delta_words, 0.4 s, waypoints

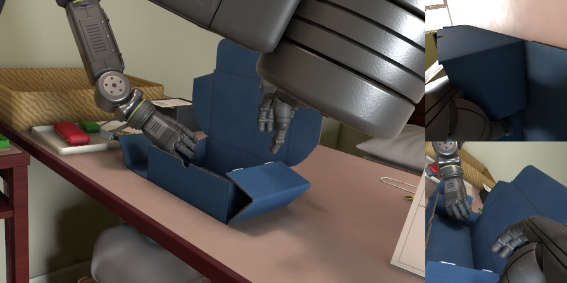R 107 174 686, -10 96 28, -20 -29 93, 45, tips 13 12 105, 18 69 105, 4 70 105, -10 69 102, -23 71 92. L -26 290 891, 63 59 51, -57 -11 82, 0, tips 17 -35 105, 24 -45 105, 4 -43 103, -10 -40 101, -23 -41 92. Base. Camera 1124, 3 27 96, 100 -10 0

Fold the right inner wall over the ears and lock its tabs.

R right 40 down 40 near 10 tipaway 23 ccw 13 tipleft 6 open 1t499499500i500500500m499499500r500500500l500500500 L right 1 down 6 away 1 tipaway 1 cw 1 tipright 1t500468482i492515492m500505497r500501499l500500500 B500500500
